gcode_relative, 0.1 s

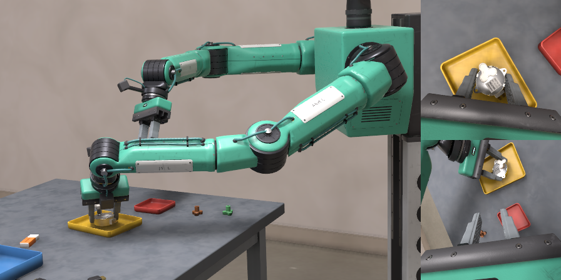R 687 227 1028, 21 46 -86, 58 -77 -27, 35. L 802 312 876, 12 -55 -83, -98 -19 -1, 49. Camera 657 1970 1381, -8 -98 -19, -100 9 -5

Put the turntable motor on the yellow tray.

T2 G91 G1 X0.2 Y0.3 Z-0.6 A0.0 B0.0 C0.0 S38.8
